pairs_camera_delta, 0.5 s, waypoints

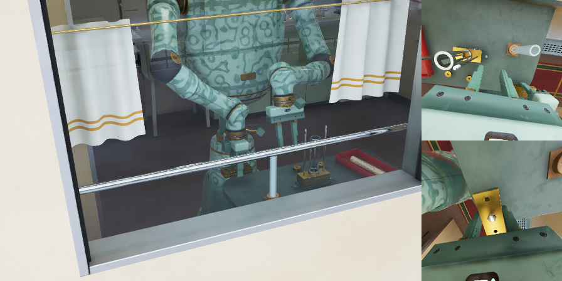R 88 99 1593, 5 92 40, 34 36 -87, 44. L 246 5 1501, 13 96 23, -97 17 -19, 36. Base. Camera 778, -4 -92 -40

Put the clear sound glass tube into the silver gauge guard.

R: position x=+0 y=-2 z=-1 grip=-10 | L: position x=-57 y=+4 z=-82 rotation rx=+12.0 ry=+16.4 rz=+11.1 | base forward=+0 left=+0 turn_left=+0.0
